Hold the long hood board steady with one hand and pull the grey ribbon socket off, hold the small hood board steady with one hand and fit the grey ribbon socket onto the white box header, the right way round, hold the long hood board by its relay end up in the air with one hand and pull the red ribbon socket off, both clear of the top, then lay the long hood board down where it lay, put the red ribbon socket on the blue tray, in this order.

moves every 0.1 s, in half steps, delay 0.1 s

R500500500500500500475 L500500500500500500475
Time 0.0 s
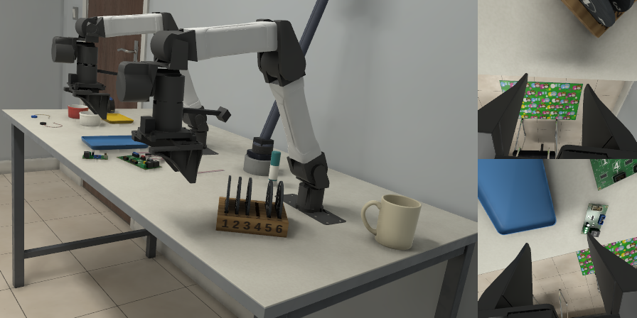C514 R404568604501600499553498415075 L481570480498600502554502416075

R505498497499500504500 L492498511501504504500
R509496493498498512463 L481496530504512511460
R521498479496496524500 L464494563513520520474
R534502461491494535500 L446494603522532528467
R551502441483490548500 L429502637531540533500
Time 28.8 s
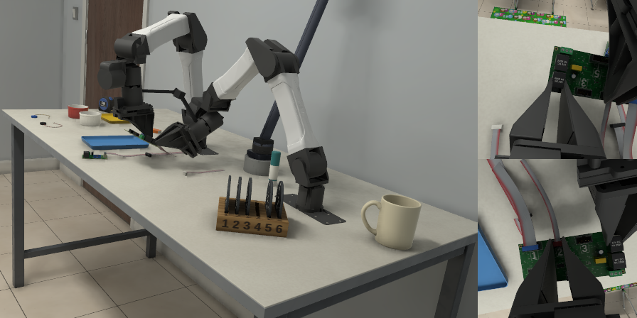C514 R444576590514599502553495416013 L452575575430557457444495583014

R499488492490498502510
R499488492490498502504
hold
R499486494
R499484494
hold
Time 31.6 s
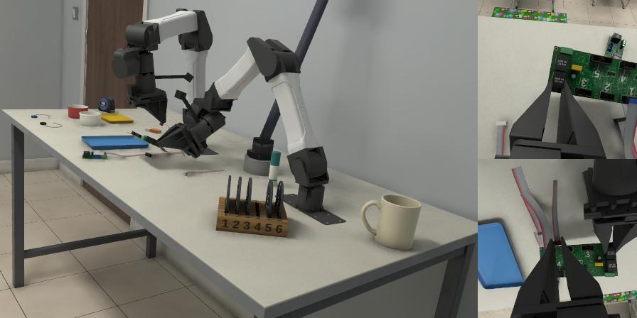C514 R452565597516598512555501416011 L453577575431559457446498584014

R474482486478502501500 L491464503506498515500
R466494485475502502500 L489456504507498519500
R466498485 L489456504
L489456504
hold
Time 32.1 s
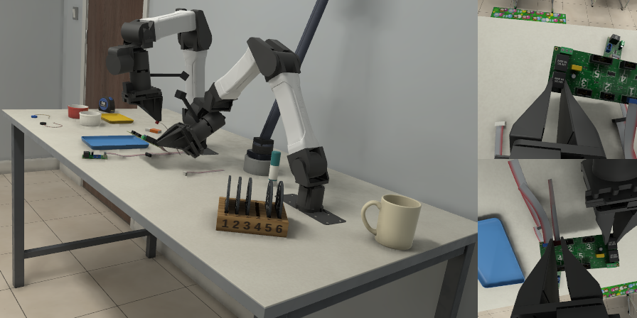C514 R448564597516598506552497415011 L453576575431558457446497584014

hold
hold
hold
hold
hold
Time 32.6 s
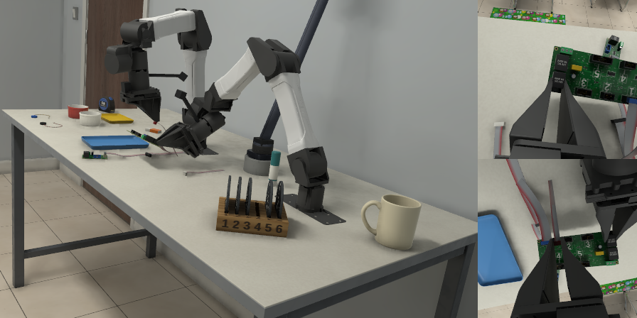C514 R447565596516599505553496415011 L453576575430558457446496584014

hold
hold
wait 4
R488496500490510502500 L496496499508494499500
R474498510490522500500 L501530496511490483500
R449498529488540498500 L515558494523478465500
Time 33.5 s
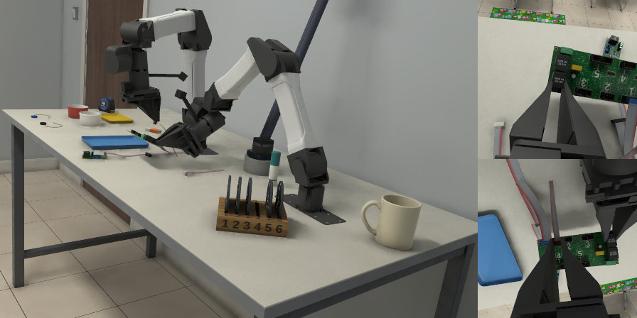C514 R447564596516599504552495415011 L452576575430558457445496584014

R424496545488556496500 L527580494534466448500
R397496551486570496500 L534592491539458441500
R379496551484578498500 L536590487539454441500
R379496549484584498500 L534578487534456450500
R386496544484586498500 L527566492526462459500
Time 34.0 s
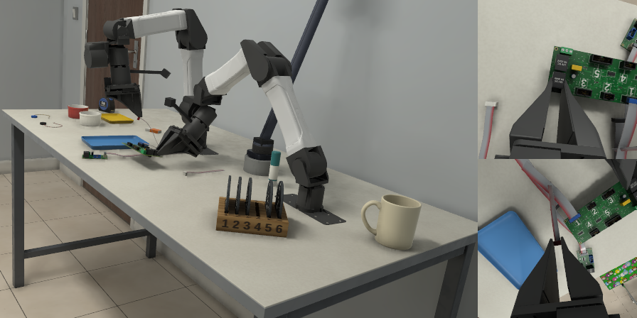C514 R433565605518598496522492403011 L453584577448577462434493575014

R412498533482588497500 L516556500518472472500
R440502523482590497500 L503548509513482482500
R458502510482592495500 L499538510506488487500
R469504503481594493500 L495528505500494488500
R470500499481594493500 L493520503
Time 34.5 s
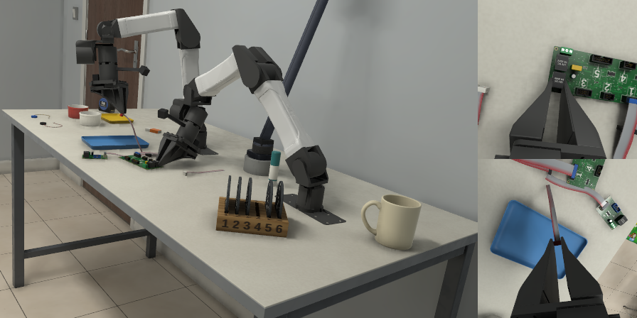C514 R418565615515597482471487405011 L454592578465588466424495564014

R464496501481594495500 L496518499
R462498500479594495500 L499518496
R461500502479594493500
R461502502477594491500
R459500502475594490500
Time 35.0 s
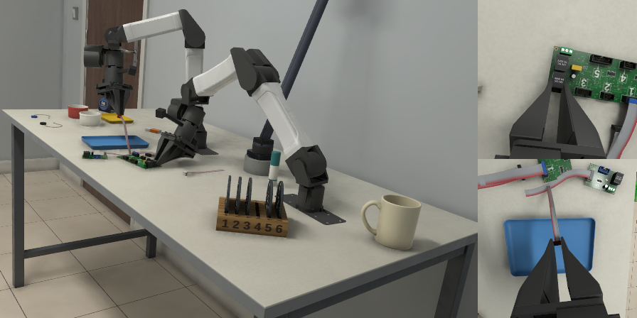C514 R414567619508594468423485438011 L453592579466588466423495564014

R455500503475594490500
R455498503473592490500
R455496505473592488500
R454496507472590488500
R458496510473584488500
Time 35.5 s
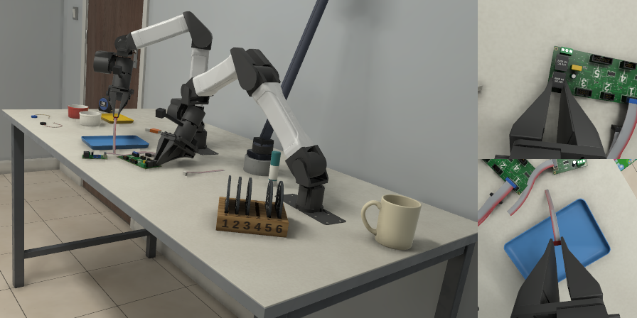C514 R410570621498590457402491485011 L453592579466588466423495564014

R464496511473576488500
R470496510477560492500
R477494507482546495500
hold
hold
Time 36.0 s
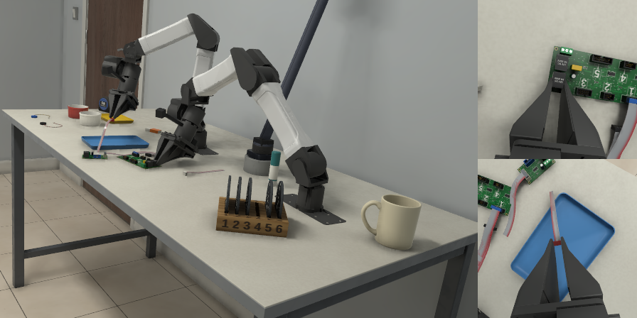C514 R407571623489586451403500523011 L453592579466588466423495564014

hold
R490492499493508505500
hold
R494492499
R496496501 L503520492497498491515
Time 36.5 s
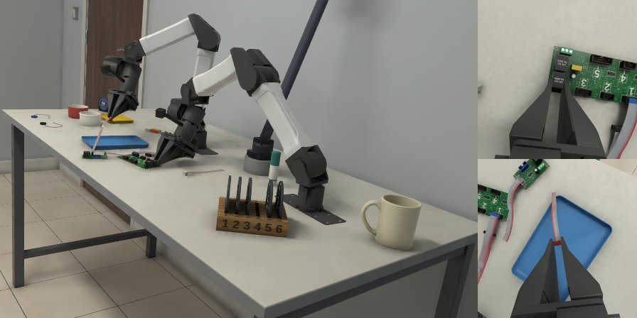C514 R405571623487586450404501527011 L453592579466588466423495564014

R499510506495502503500
R502526514496498501500 L503514492499498494500
R504544527497496504500 L500486500504498499500
R504560541499492508500 L497454506508498501500
R509576550499494508500 L497440506510498501500
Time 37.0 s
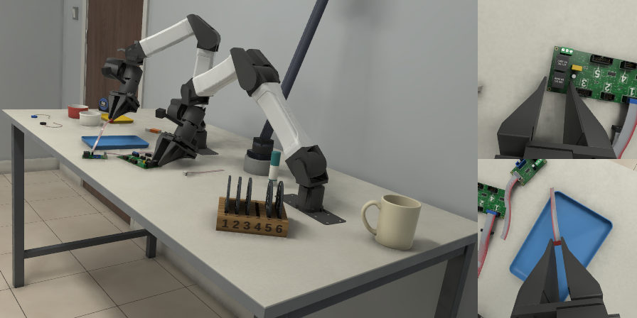C514 R406573626486585450404501528011 L453592579466588466423495564029

R512582554 L501426504508498501500
R513576546497496508500 L509410507
R510564538497496508500 L517396509506500501500
R506550525497496508500 L521380509
R504538517 L519370507508500501500
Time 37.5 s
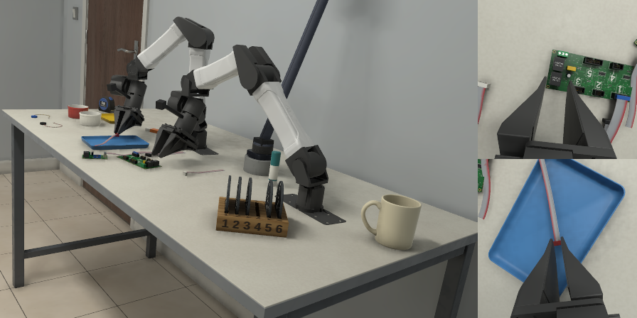C514 R408586635487586450404503529011 L453586580466588466423495564029

R502530510499496506500 L519378509508500501500
R501524506 L519396507508500501500
R502518502 L520426503
hold
L520468501
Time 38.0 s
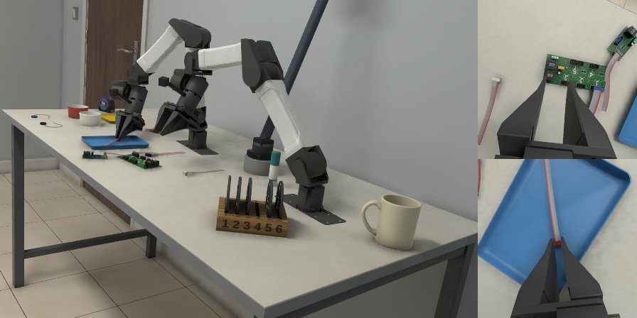C514 R409590637487586450404501528011 L453570581464588468424492564029

hold
R502510500498498502515
hold
hold
hold
R500506500
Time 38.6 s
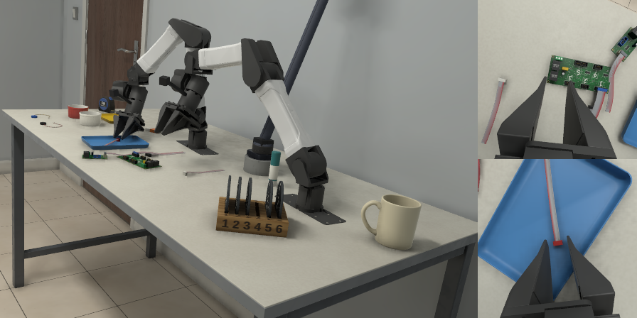C514 R409590637487586450404501527026 L454570580466588467423494564029

R498484502497500504500
R494458501
R498430502496500501500
R502402500496500501500
R502376502
R508370503497500504500
R512388500498500502500
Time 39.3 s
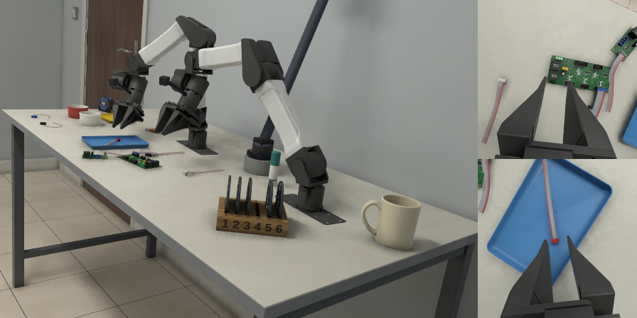C514 R407579638484586451404498528026 L454570580466588467423494564029

R514412500
R517442496496498497500
hold
hold
hold
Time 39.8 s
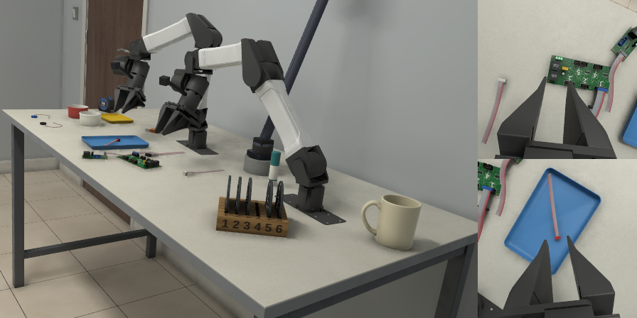C514 R408569638484586451404498528026 L454570580466588467423494564029

hold
hold
hold
hold
hold
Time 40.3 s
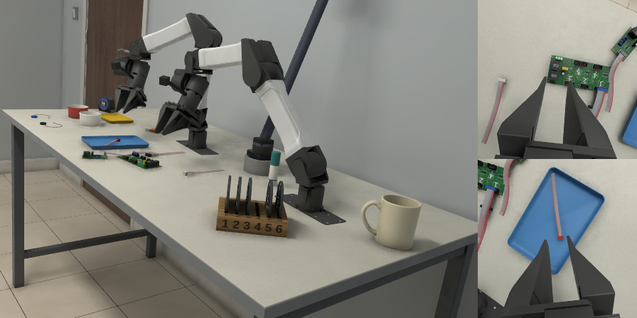C514 R409568638486586450404500527026 L454570580466588467423494564029

hold
hold
hold
hold
hold
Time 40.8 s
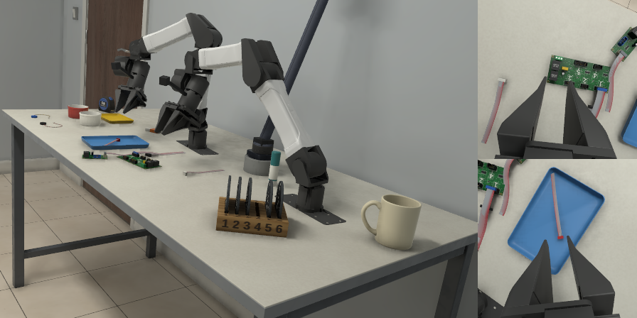C514 R409568638486586450404500527026 L454570580466588467423494564029

done
